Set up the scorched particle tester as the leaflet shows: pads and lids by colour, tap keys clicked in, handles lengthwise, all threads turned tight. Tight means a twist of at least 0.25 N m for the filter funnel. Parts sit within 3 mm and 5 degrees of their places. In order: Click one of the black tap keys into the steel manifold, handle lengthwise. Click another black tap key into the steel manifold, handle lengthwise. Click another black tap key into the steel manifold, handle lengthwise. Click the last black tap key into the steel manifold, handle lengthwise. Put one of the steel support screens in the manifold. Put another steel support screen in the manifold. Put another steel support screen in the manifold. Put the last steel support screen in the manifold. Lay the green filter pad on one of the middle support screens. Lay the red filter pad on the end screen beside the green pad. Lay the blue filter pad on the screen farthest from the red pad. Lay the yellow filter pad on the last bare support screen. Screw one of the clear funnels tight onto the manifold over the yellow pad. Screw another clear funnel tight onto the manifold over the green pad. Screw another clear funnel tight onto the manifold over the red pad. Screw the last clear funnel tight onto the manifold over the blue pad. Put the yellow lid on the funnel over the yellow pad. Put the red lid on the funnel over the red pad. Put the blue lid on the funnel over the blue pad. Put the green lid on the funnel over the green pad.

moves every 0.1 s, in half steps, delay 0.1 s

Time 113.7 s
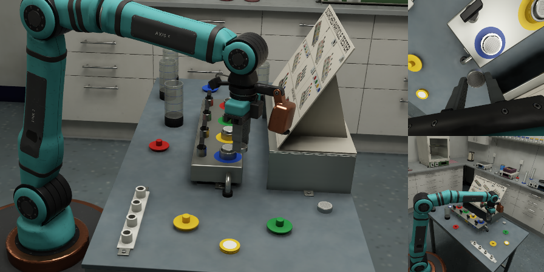C527 R523665560500600499549501587034

R492478635502528499500
R496478635502528499500
R497478637502526499500
R499482637502526499500
R499488637502526499500
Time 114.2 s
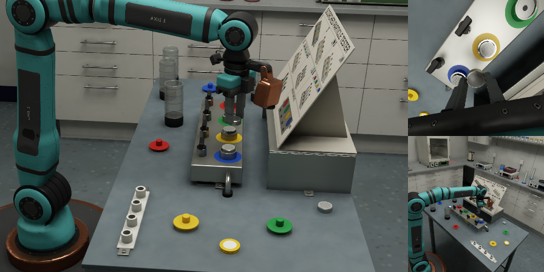C527 R521661590500600499566500575034

R500494636502526499500
R500502634502526499500
R499514626503524501500
R497530610503520501500
R500542581502514499500
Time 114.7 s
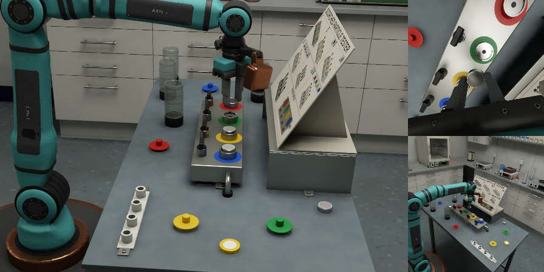C527 R521663619500600500579501561034

R500546547500508500500
R499538522
R498522507
hold
hold
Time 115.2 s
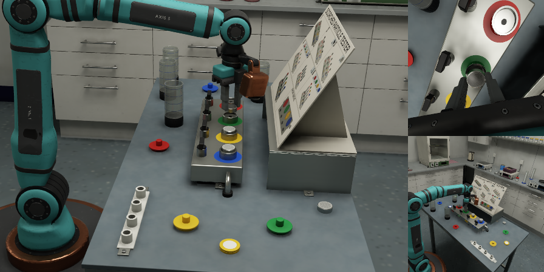C527 R521670625499600500581501559034

hold
hold
R498504501
R498510501
R497514499
R497514499
